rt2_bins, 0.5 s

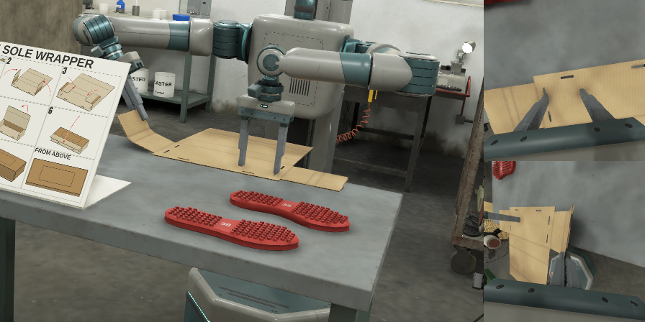R 526 -280 879, -3 56 -83, 5 -82 -56, 2. L 578 89 835, 0 0 -100, 6 -100 0, 80. Base. Camera 2040 568 1278, -90 -33 -27, -37 92 12

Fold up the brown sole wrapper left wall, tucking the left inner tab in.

0 127 143 131 56 124 129 253 128 128 128 128 128 128 96 128 128 128
